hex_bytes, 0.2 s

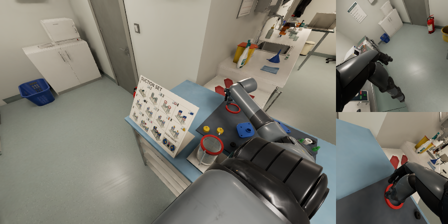R 410 533 640, 0 100 2, 22 -3 98, 19, tips 17 23 124, 25 65 125, 6 51 125, -13 40 66. L -576 225 -126, 0 100 0, 62 0 -79, 96, tips 17 13 122, 29 -106 123, 6 -107 125, -18 -107 121. Base. Head -38 45. Camera 623, 0 71 71, 100 0 0

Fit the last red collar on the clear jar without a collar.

800800800800800800E658008358017FC7D1801800800800800800800800800800800800800000800800800800800800800800800800800800800800800800800
